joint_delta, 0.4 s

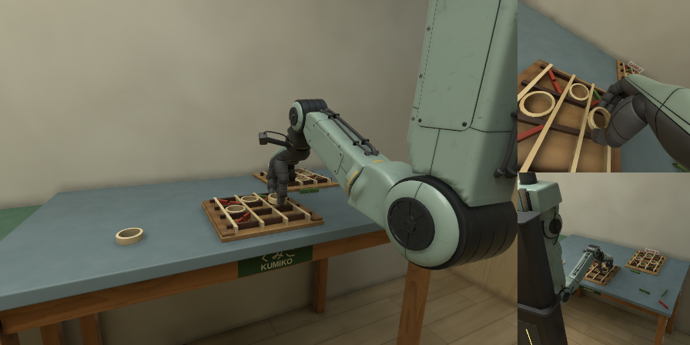R joints 13 -5 120 -3 -76 10, 537 -90 52, 7 4 -100, 93 -37 5, 48, tips 20 21 148, 31 88 150, 8 89 150, -13 51 71. Torso joints 676. Base. Camera -47 322 278, 84 -50 -22, -51 -86 0

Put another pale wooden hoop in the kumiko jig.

R496501496487493498485t500505499i500498500m500497499r500500500 B500500500
